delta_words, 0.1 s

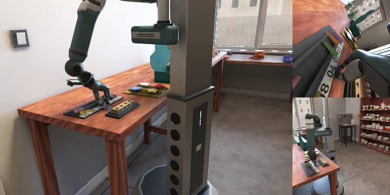R -206 368 982, 21 97 -14, 63 -2 78, 0, tips 14 36 125, 16 58 126, 6 44 72. Base. Camera 384, -1 32 95, 100 3 0

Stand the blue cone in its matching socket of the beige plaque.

R right 0 tipaway 0 close 1t501503499i501496499m500500499 B500500500
